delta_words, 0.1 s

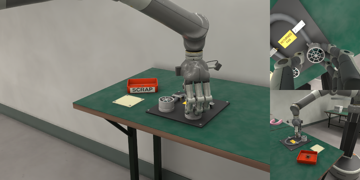R 189 456 1017, 0 100 0, 18 0 -98, 52, tips 0 -35 175, 30 26 177, 0 39 178, -30 25 176. Camera 508, -2 36 93, 100 5 0

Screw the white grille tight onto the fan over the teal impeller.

R right 1 near 1 cw 26 close 15t500524492i500493498m500479495r500495498
